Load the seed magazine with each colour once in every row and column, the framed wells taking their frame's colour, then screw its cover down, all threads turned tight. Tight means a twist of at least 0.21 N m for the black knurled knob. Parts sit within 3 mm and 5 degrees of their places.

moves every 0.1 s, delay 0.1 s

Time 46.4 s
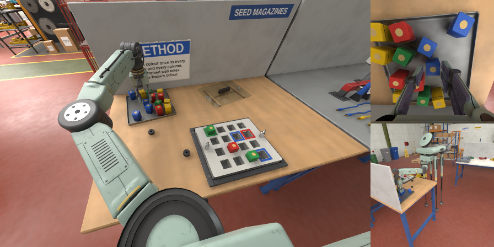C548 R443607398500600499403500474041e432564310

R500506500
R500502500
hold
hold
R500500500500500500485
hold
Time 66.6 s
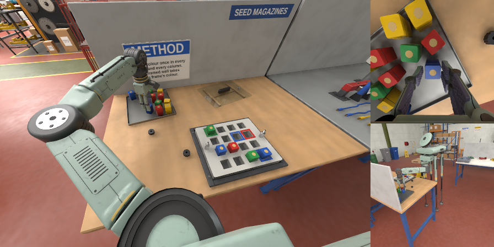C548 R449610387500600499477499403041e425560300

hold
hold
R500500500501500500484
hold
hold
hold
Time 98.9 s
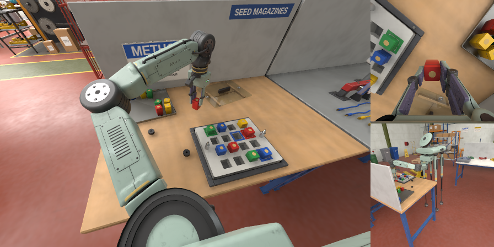C548 R517594374500600500424499565033e447553319

R544501476500519499500
R543501476500519499500e521499512
R543501476499519500500e524497512
R544500476500519500500
R543501476500518500500
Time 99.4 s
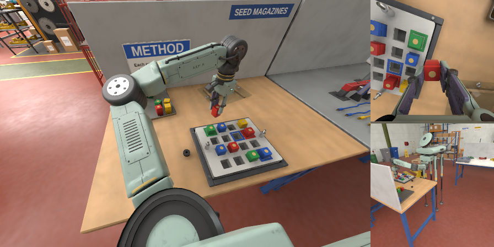C548 R540595360499600500452499588033e458553325

R539501478500517499500
R532501481499514499500
R523500487500510500500e517498505
R513500493500506500500e509497502
hold
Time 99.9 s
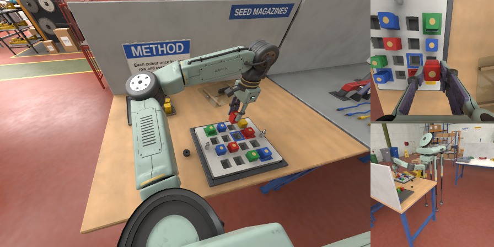C548 R557595351499600501476499597033e471553331

hold
hold
hold
R500504500
R500510500
R499519500
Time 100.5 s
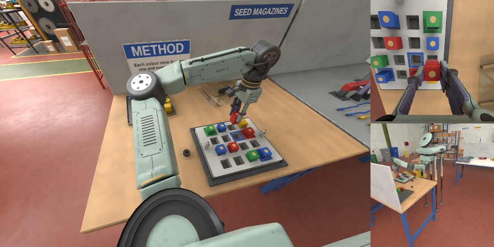C548 R558596350500600500476500597033e472554331

R499526501
R499525501
R500522500e497509501
R500517500e496506500
R500512500e497504500
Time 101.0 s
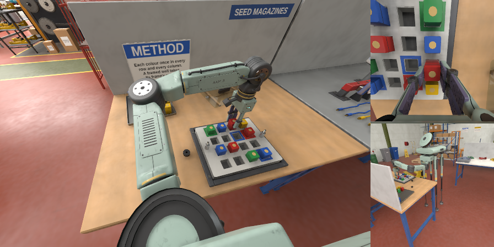C548 R558607350500600500476500597033e470560332

R500506500
hold
hold
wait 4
R499499500
hold
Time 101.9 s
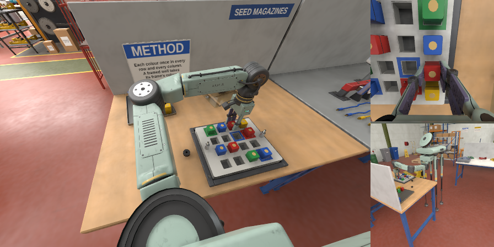C548 R558611350500600500476500597033e470561332

hold
hold
R500500500500500500510
R500500500500500500508
hold
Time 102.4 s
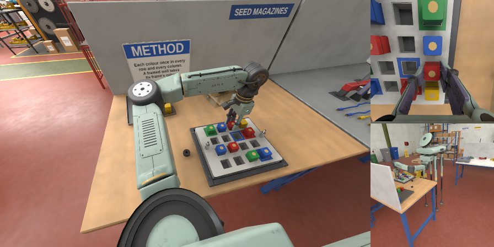C548 R557611350500600500476500597037e470561332

hold
R500497500
R500491500
R499481500
R496470502
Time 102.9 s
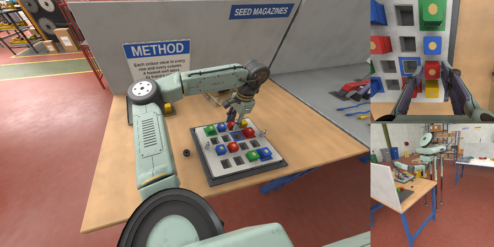C548 R557609350500600500476500597041e470560332

R485470507500502500500
R467481515500505500500e477493490
R454494521499508500500e465499486
R450500523499509500500e464493482
R451502522500508500500e467494482
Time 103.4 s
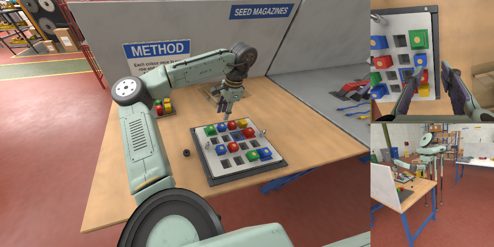C548 R543598357500600500485500599041e462556328

R450502523501508501500e469501483
R450502523500508500500e472507485
R450502523500508500500e475509486
R451502522500508501500e478505486
R451502522500508501500e481493483
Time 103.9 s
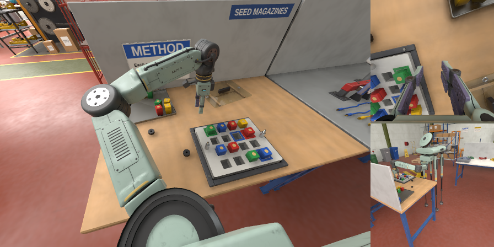C548 R516599369501600500500500600041e445557319

R452502523500508500500e483491483
R450502523501508500500e485499487
R451502523501508501500e487505490
R451502523500508501500e491505493
R450502522500508500500e492505494
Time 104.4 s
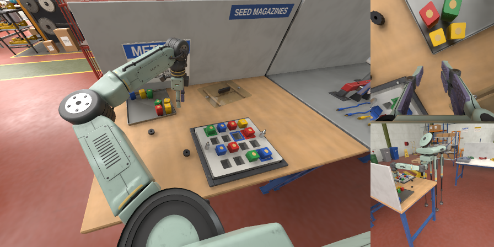C548 R493600381500600500513500599041e436557312

R452502522500508500500e495503496
R454502521501507501500
R458502520501507501500
R466502516501506501500
R478501511500504501500
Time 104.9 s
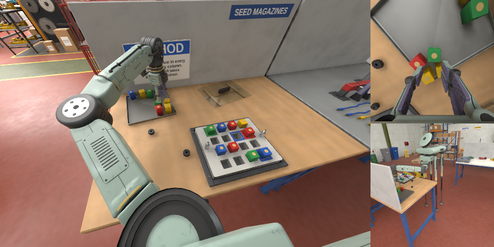C548 R467601392500600500527500596041e434559310

R488500506
hold
R499500500501500500500
R500500500
hold
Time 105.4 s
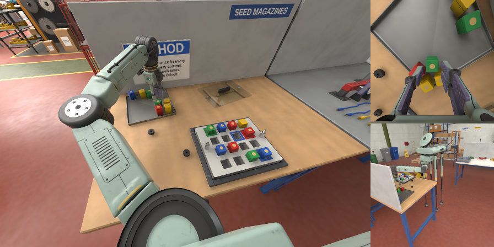C548 R461601395500600500530500595041e434560311

R501502500500500500497
R500507500
R500513500
R500520500e497507499
R500521500
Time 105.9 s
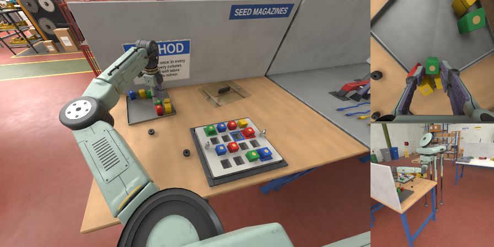C548 R461604395500600500530500595038e434561311

R500517500
R500509500
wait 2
R500500500
hold
R500500500500500500489
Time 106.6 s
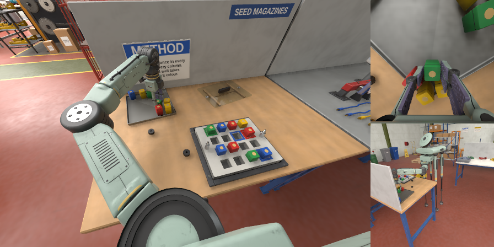C548 R461611395500600500530500595038e433564310

hold
hold
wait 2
R500500500500500500493
R500496500500500500504
R500490500
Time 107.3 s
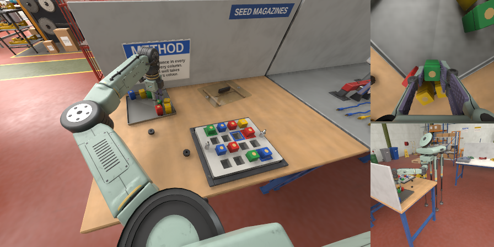C548 R461611395500600500530500595033e433564310

R500479500
R501465500
R508462495500499500500e506478500
R520467486500497500500
R532479477500494500500
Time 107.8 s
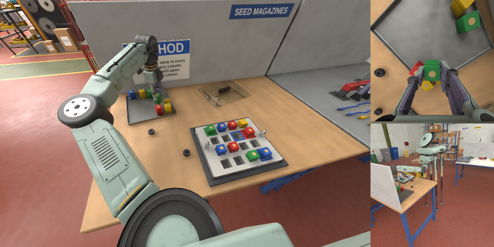C548 R462598394500600500530500595033e435558311

R541492471499492500500
R545499469499492500500e496496494
R546502468499492500500e498493495
R546501467499492499500
R547502467499491499500
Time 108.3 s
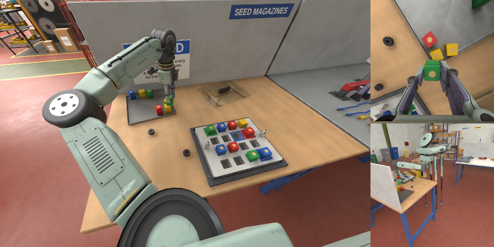C548 R483593380499600501517500599033e433553307

R547502467499491499500e505495503
R548502467499492500500e509491505
R547501467500492500500e511491507
R546501468500492499500e513492509
R546501468499491499500e516490510
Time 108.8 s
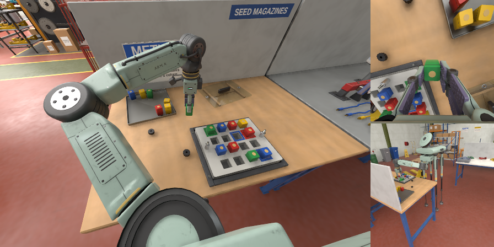C548 R507594362499600500502500600033e436549309

R547501468499491499500e520489512
R547501468500492499500e522488512
R547501467500492499500e525490514
R545501468499492499500e527503520
R542501471499493500500e529504521
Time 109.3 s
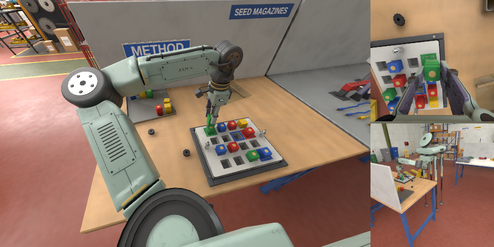C548 R532595345499600500486499599033e447543315

R533501478500494500500
R523501484500496500500
R512500491500498499500
R505500497
hold
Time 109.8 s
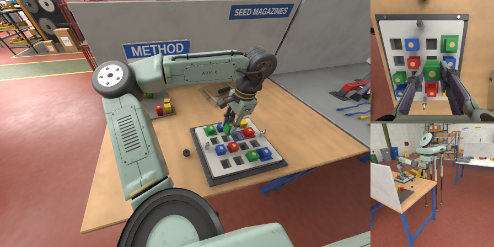C548 R547595334499600500477500597033e458543322

hold
R500505500
R500511500
R500519500
R500525500500499500500
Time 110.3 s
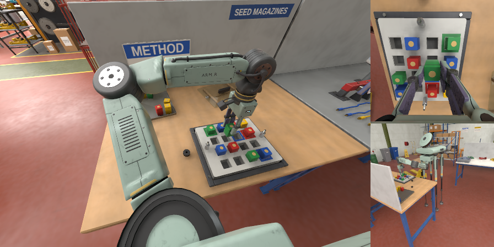C548 R548597334500600500477500597033e458544322

R500525499e499509503
R500521500500500500500e499506502
R499517500e499504501
R500512500e499504501
R500506500e500504501
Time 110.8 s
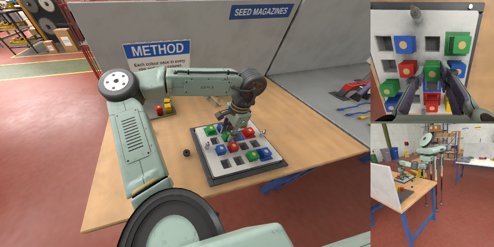C548 R547609334500600500476500597033e458549324

R500502500e500502501
hold
hold
R500500500500500500510
R500500500500500500508
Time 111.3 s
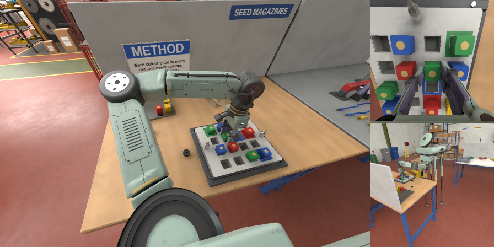C548 R547611334500600500476500597033e458550324

hold
hold
R500499500
R500493500
R500486500
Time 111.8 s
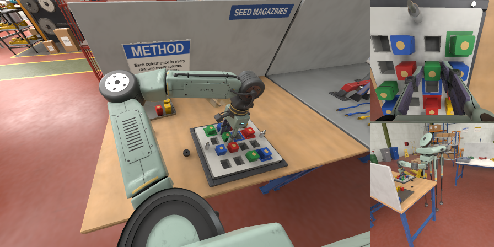C548 R547611334500600500476500597041e458550324

R497474502
R491467505
R476475514500498500500e482492486
R461489523500496500500e471500482
R453499528499495500500e467507481
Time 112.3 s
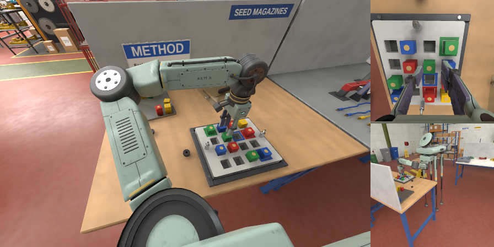C548 R543599336500600500475500597041e454546321

R452502528500496500500
R451503528500496501500
R452502527500496501500
R452502528500495500500e478508483
R453503528500496500500e481504483
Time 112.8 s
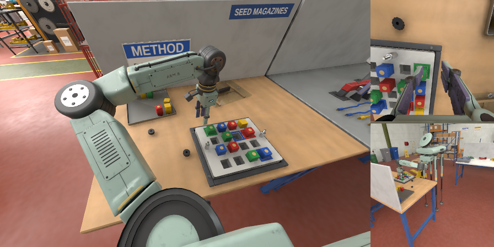C548 R517599351500600499468501595041e438551311

R452503528501496501500
R453502528501496501500
R453502528500496501500
R452503528500495501500e491505491
R451503528501495500500e493503493
